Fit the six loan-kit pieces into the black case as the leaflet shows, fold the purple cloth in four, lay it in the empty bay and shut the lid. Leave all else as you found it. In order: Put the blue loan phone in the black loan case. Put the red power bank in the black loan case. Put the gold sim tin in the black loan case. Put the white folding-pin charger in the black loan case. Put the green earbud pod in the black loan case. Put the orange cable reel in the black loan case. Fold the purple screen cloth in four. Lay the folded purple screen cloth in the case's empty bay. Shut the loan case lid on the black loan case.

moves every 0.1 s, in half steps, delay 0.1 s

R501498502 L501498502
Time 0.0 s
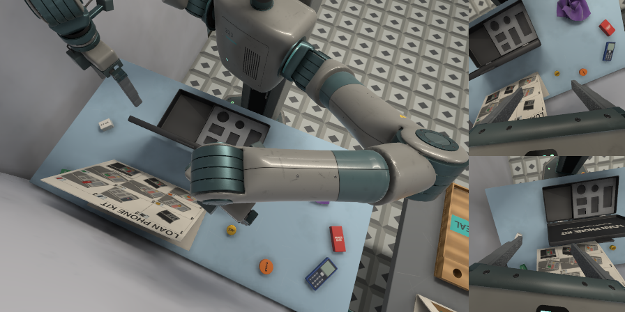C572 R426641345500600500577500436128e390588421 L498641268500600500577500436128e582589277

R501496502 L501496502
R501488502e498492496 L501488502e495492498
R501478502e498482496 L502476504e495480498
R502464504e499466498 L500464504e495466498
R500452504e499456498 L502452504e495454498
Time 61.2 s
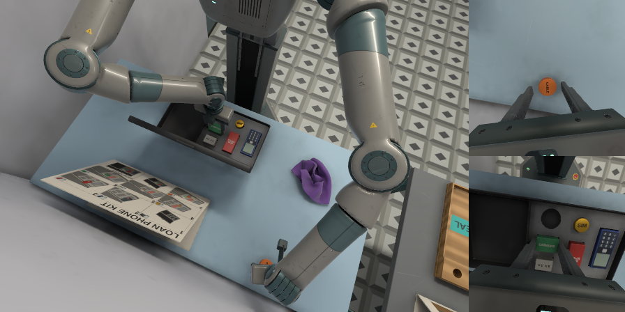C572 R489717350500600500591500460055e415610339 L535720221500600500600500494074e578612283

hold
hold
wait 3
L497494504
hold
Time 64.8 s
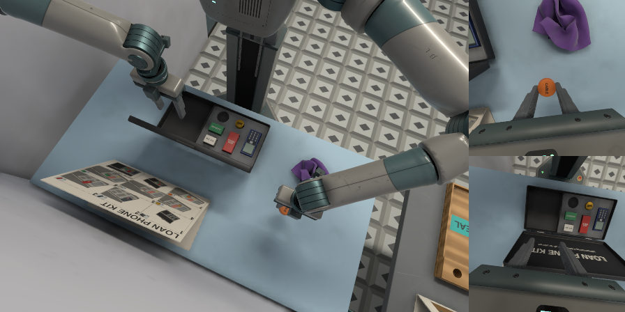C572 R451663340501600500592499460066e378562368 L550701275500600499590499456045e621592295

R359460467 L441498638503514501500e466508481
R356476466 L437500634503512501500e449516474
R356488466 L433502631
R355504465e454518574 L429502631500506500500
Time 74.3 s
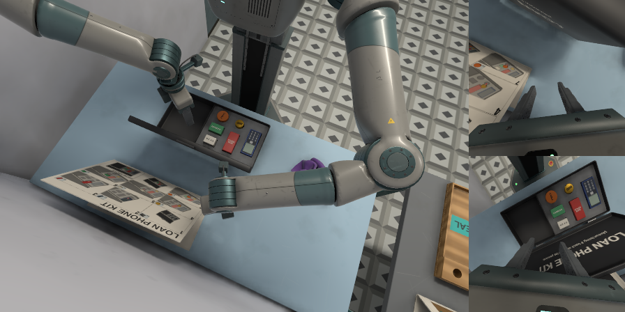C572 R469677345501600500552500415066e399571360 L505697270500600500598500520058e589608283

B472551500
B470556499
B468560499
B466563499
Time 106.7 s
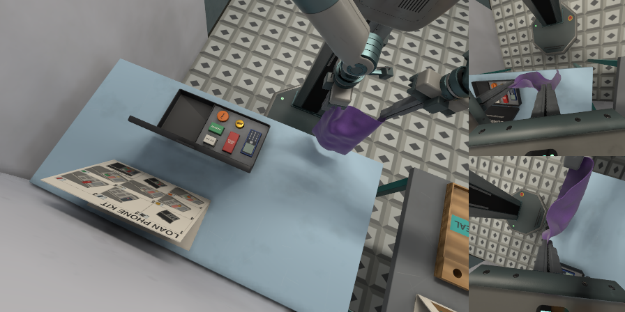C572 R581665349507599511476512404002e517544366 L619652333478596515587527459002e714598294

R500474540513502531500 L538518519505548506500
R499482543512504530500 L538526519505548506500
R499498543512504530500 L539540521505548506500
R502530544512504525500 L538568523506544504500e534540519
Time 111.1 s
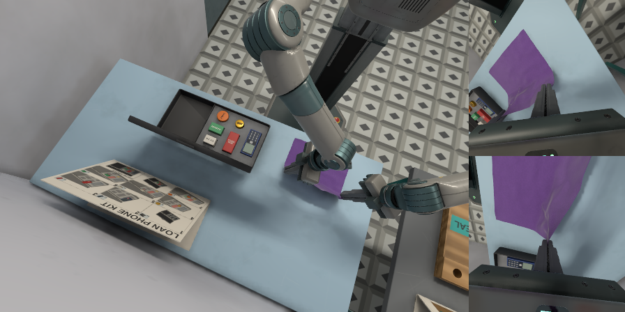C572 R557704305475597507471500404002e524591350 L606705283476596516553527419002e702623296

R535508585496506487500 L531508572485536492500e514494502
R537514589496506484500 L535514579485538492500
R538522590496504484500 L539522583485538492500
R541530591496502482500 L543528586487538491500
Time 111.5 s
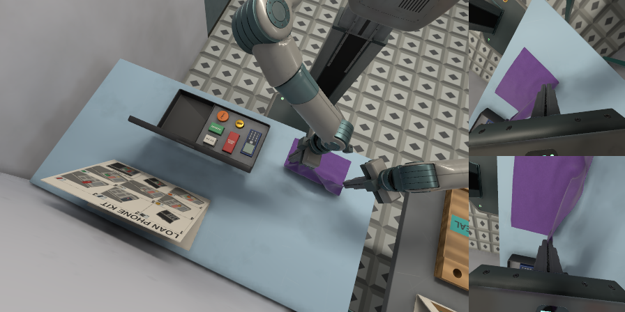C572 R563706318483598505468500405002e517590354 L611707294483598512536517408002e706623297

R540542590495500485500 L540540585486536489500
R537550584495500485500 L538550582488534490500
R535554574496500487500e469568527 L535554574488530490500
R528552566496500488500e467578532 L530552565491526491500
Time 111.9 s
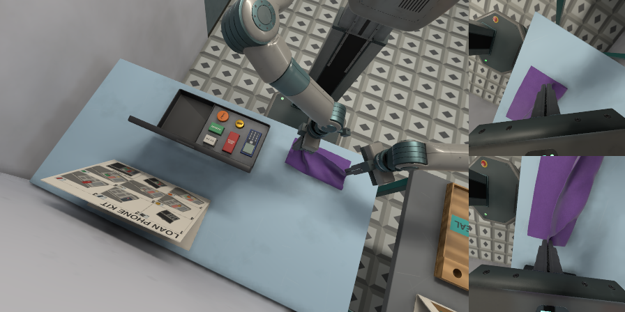C572 R569714332491600503468500405002e512596357 L618714307490599507519509402002e707626298

R525546555497502490500e474570529 L525546555492522493500
R520538544498500492500e485548519 L520538544495518494500
R512524528497500495500 L513524527
L508512516
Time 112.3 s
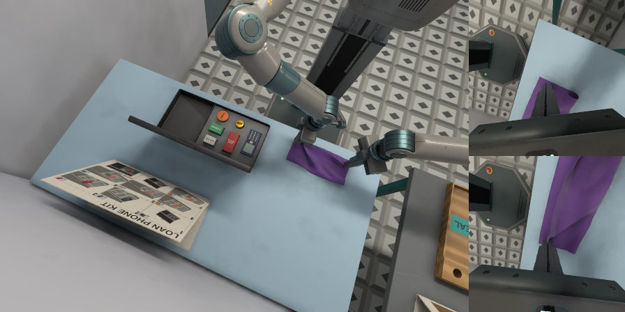C572 R572721339496600502468500405002e509606361 L621721315494600504508505400002e706630300

hold
hold
hold
R499500503500500500540 L499498503500500500540
R501500502500500500540 L499498503498500501540
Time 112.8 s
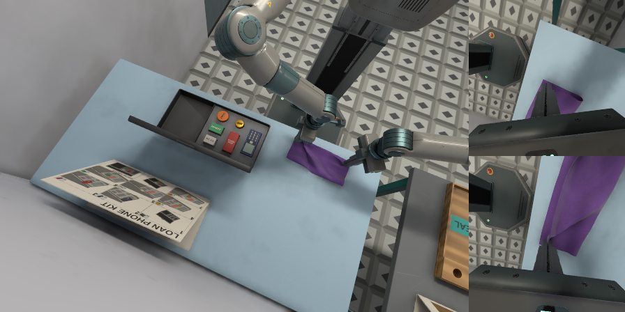C572 R573721340497600501468500405011e508606361 L622722315494600504508505400011e706630300

R501500502500500500533 L499498503498500501534
R501498502
R499484503 L500486500
R499460503 L500466500
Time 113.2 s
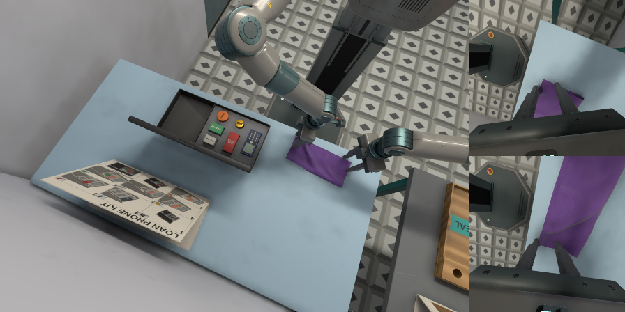C572 R573721340497600501468500405044e509606361 L622721315494600504508504400045e706630300

R502436499500496500500 L501440497500498500500
R506418495500488500500 L506416495500494500500
R512426488500478500500 L517412485502486499500
R517450480500464500500 L531426467500474500500
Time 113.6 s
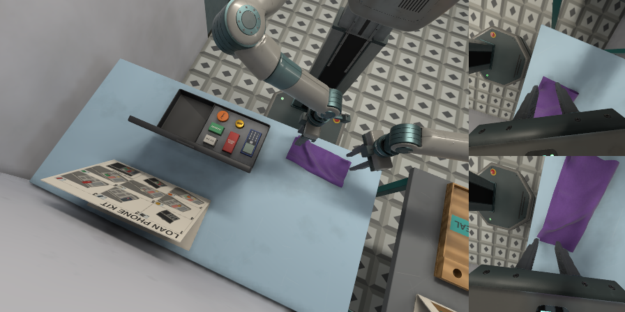C572 R573710339497600501473500404044e507598361 L623710314494600504510504401045e709624298

R522476476499456498500e527470478 L541446453500462500500
R524492472499450498500e531482478 L549460447500456500500
R524496472499448498500 L550464444502454499500
R524496472500448500500 L551464441501454497500
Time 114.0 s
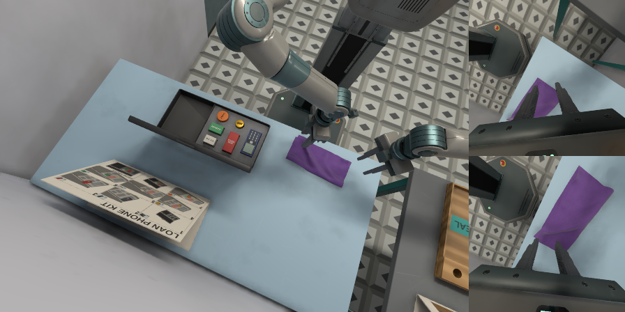C572 R577707334497600500499500400044e511594358 L630702306493600502532505405045e718619299

R522500473500448500500 L550466444499454498500
R524498472501448497500 L549466445500454500500
R522498471501448497500 L544468449500458500500
R524498472501448497500 L535474458500466500500
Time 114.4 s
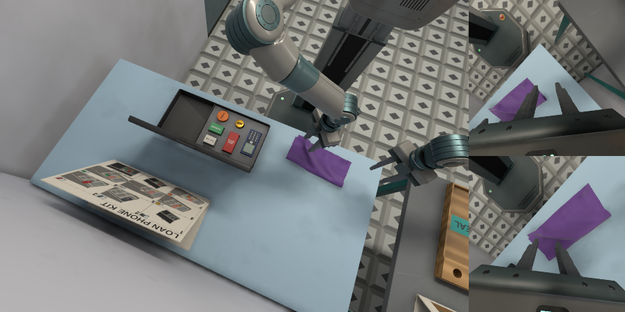C572 R581707330498600500528501404044e516593354 L638697296493600501555505417045e726614302

R524498472499448498500 L523482475499478498500
R524498472499448498500 L512490488499488498500
R522496473499448498500 L504494496
R522496473500448500500
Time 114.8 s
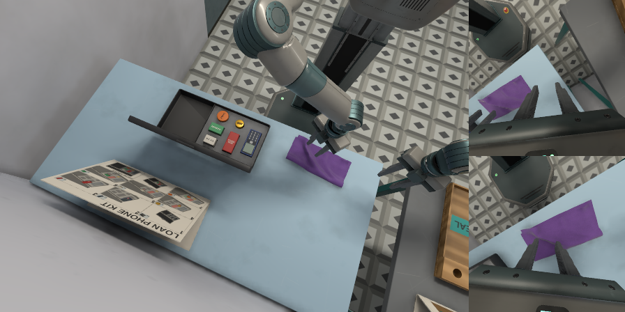C572 R585707325499600500554500416044e520592352 L641695293493600500563505422045e728613302

R524496472500448500500
R524498472500448500500e531498482
R524498472501448497500e530498485 Le498500496
R522498473501448497500
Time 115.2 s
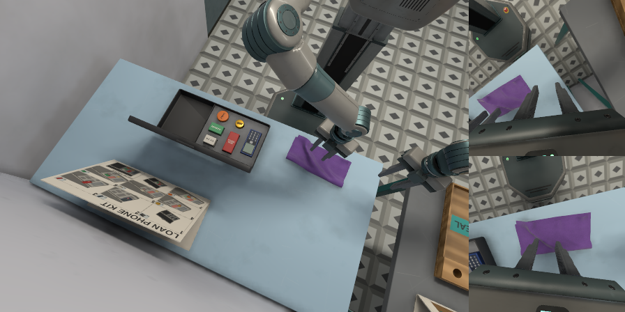C572 R589707320499600500576501435044e525592349 L641696292493600500563504423045e728614302

R521494474501454497500
R517498480500462500500
R512498488500474500500
hold
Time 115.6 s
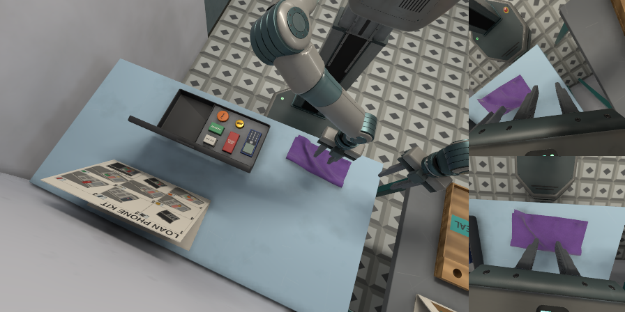C572 R592707316500600500589501455044e529592347 L641695292493600500563504423045e728613302

hold
hold
hold
R502516508500500500512
R504534512500502500500
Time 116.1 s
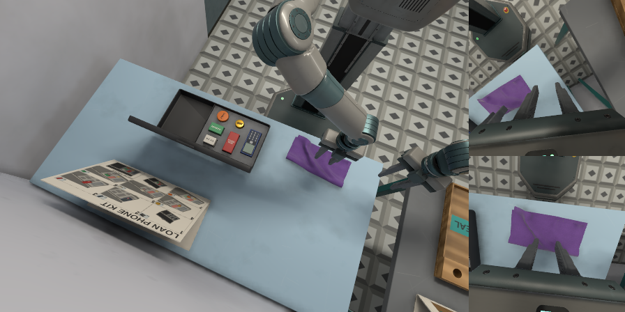C572 R592707315500600500590500457044e529592347 L641695292493600500563504423045e728613302

R504554518500506500500
R505564520498508501500
R502564517
R502556513
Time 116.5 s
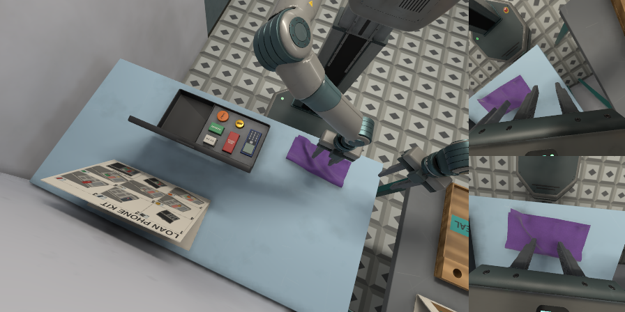C572 R593715318499600501589501454056e531599347 L641695292493600500563504423045e728613302

R501544506499502498500
R500534504
R499522503
hold
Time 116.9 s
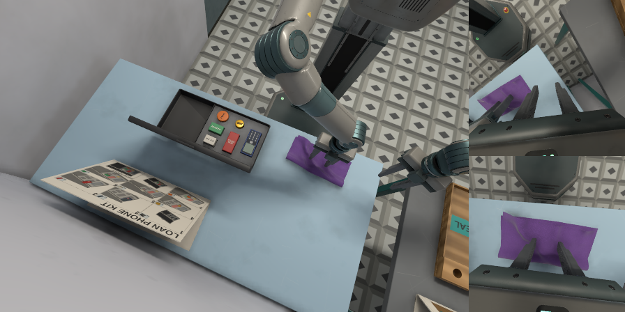C572 R593723318500600500588500453056e532604347 L641695292493600500563504423045e728613302

hold
hold
hold
R500508504500500500490
R500508504500500500490
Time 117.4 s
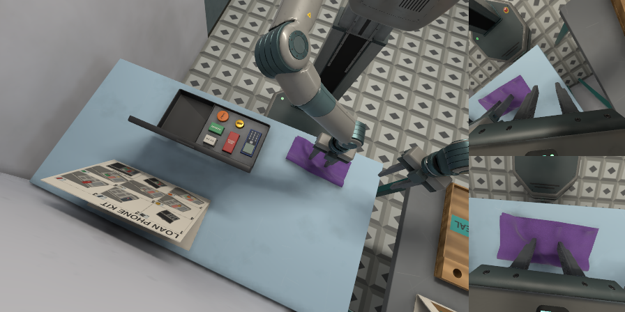C572 R593723318500600500588500453056e532604347 L641695293493600500563504423045e728613302

R500508504500500500490
R498508505500500500490
R498508505500500500490
R498508505500500500490
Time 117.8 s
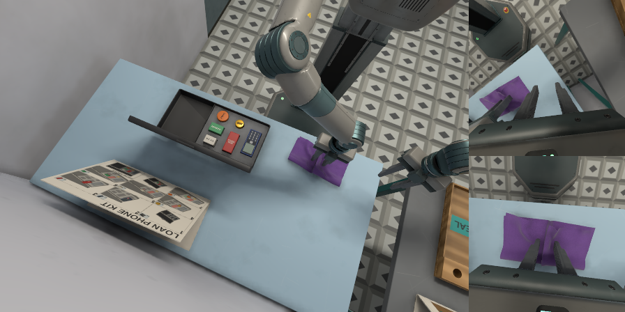C572 R593723318500600500588500453037e532604347 L641695293493600500563504423045e728613302

R498508505500500500490
R498508505500500500490 L499498503
R498508505500500500491
R498508505500500500491
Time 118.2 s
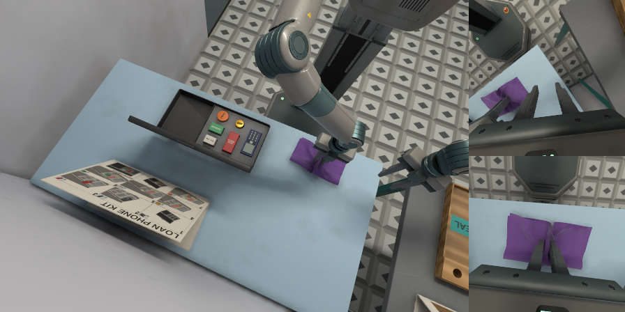C572 R593723318500600500588500453011e532604347 L641695293493600500563504423045e728613302

R498508505500500500495
R500508504500500500495
hold
hold
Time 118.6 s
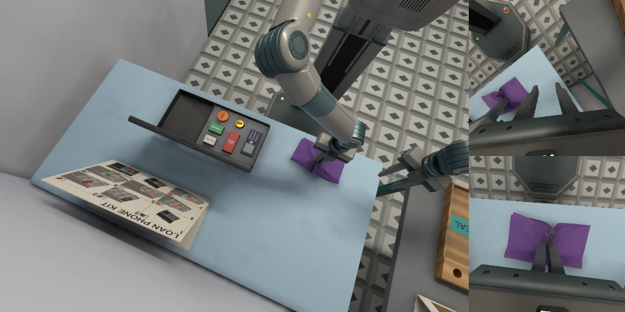C572 R593723318500600500588500453007e532604347 L641695293493600500563504423045e728613302

R499496503
R499472503
R499438503e488450499
R499400503
R499376503500500500490
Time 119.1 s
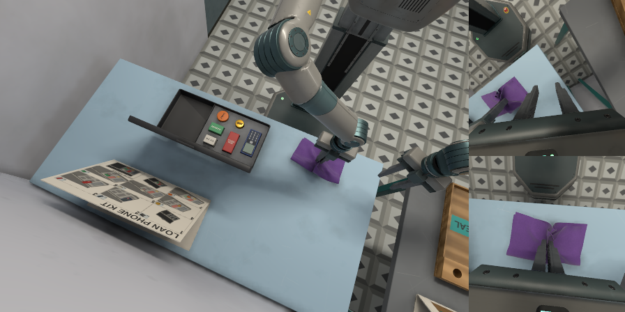C572 R593715318500600499588500453006e531598347 L641695292493600500563504423045e728613302

R500366504
R496364504
R487366506
R466374512e462408528
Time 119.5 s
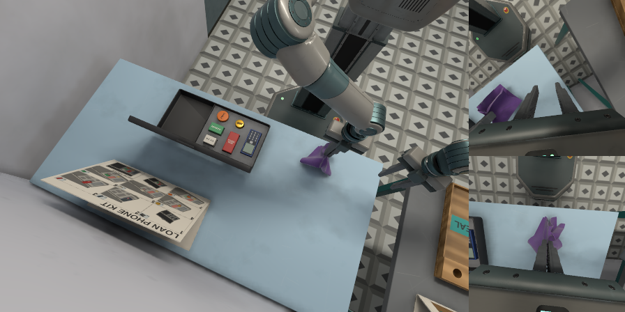C572 R593694319500600499588500453004e526582349 L641695293493600500563504423045e728613302

R439388521502498499500
R409414532
R385444539502496499500
R368472545
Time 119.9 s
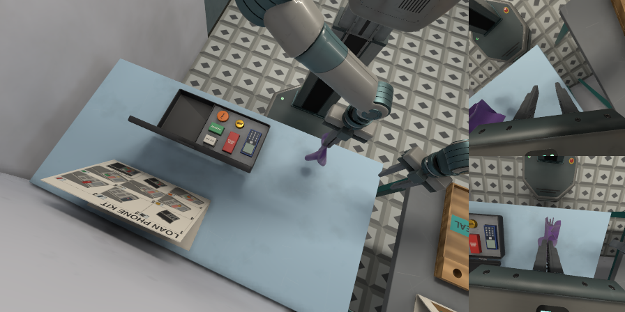C572 R581679322500600500589500454004e514570357 L641695293493600500563504423045e728613302

R360488547501496502500e398488582
R358496548e402492586
R358498548501496502500e404490594
R358498548e408496599
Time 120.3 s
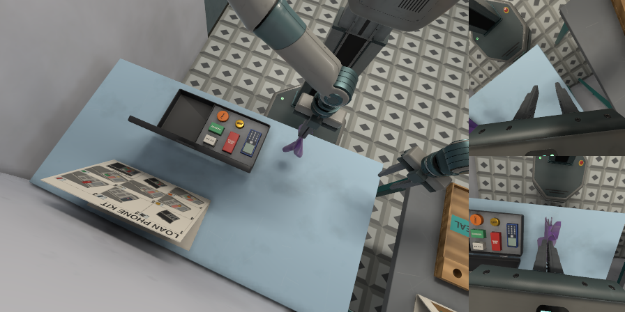C572 R559677329500600500590500455004e498568372 L641695293493600500563504423045e728613302

R358498548e415500603
R358498546500498500500e413518612
R358498546e415532620
R358498548500496500500
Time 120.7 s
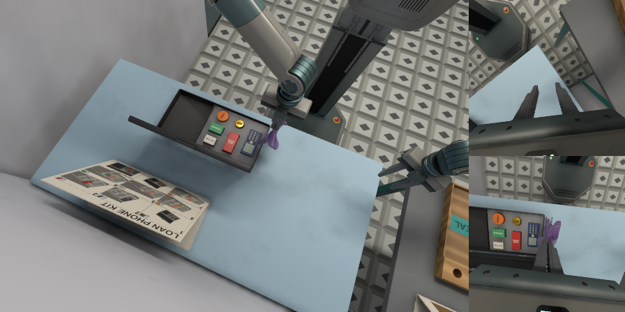C572 R536677337501600500590500457004e483570391 L641695293493600500563504423045e728613302

R358498548
R358498548501496502500e442528618
R360498547e451534613
R360498547501496502500
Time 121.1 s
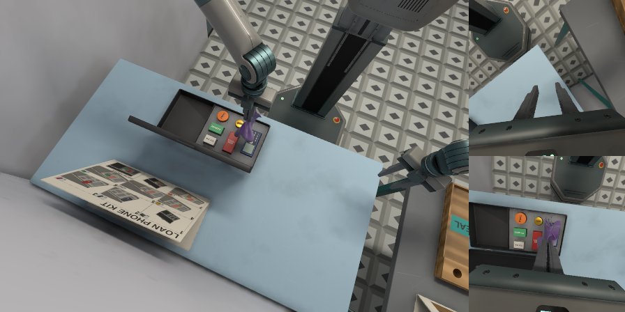C572 R513677344501600500591499459004e473574411 L641695293493600500563504423045e728613302

R360498547
R374498542
R395498536499498503500
R427498525
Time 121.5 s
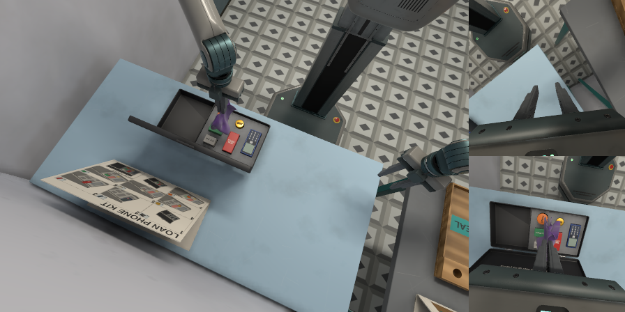C572 R492677351501600500592499460004e468578427 L640695293493600500563504423045e728613302

R461498515
hold
hold
hold
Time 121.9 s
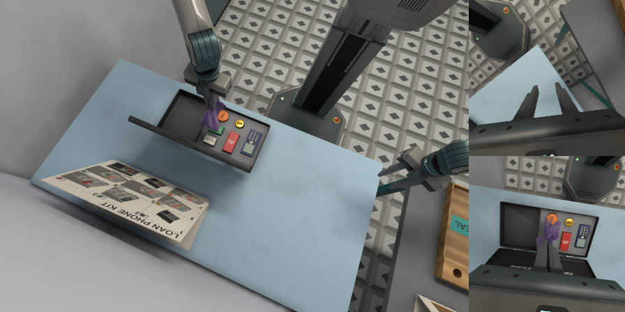C572 R487677352500600500592500460004e467579430 L641695293493600500563504423045e728613302

hold
hold
hold
R503498501
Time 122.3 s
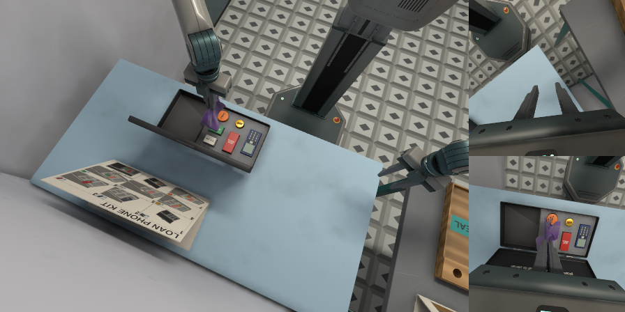C572 R487677352500600500592500460004e467579430 L640695293493600500563504423045e728613302

R504498500
hold
hold
hold
